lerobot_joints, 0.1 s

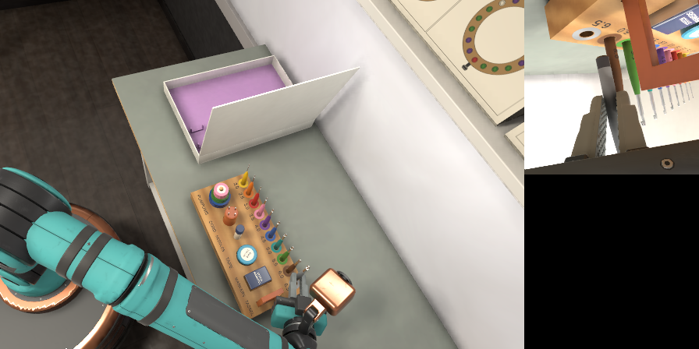R joints 64 17 99 61 90 -120, 536 -535 893, 69 57 -44, -64 77 -1, 12. Camera 230 -516 1743, 43 25 -87, 74 -64 18
{"j1.pos": 64.1, "j2.pos": 17.2, "j3.pos": 98.7, "j4.pos": 60.6, "j5.pos": 89.9, "j6.pos": -119.8, "grip.pos": 11}

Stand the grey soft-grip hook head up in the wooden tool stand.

{"j1.pos": 64.0, "j2.pos": 19.2, "j3.pos": 98.3, "j4.pos": 60.9, "j5.pos": 89.3, "j6.pos": -120.8, "grip.pos": 8}
